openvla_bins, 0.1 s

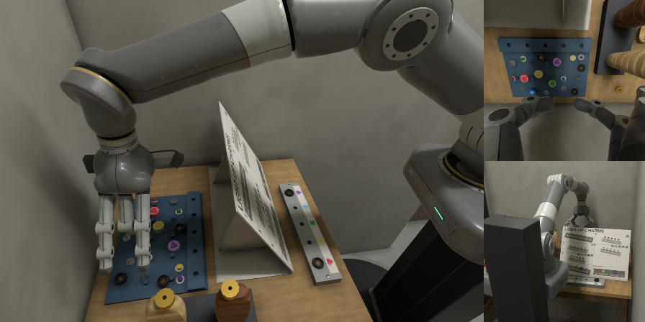R -215 110 548, -6 78 62, 12 62 -77, 32, tips 0 -29 158, 30 125 157, 0 27 161, -30 125 157. Base. Camera 1451, 4 -77 -64

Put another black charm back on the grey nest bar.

118 143 133 128 122 131 54 128 128 128 128 128 128 128 128 128 128 128 128 128 128 128
